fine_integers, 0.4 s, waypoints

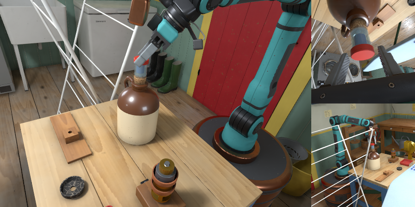R 707 -47 1057, 47 -35 -81, 60 80 1, 55. Camera 975 408 1263, -49 -67 -56, -84 54 10
70658,-4679,105691,8112,23979,-2473,5501

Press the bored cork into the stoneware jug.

70398,-4578,103382,7567,23425,-2632,5501
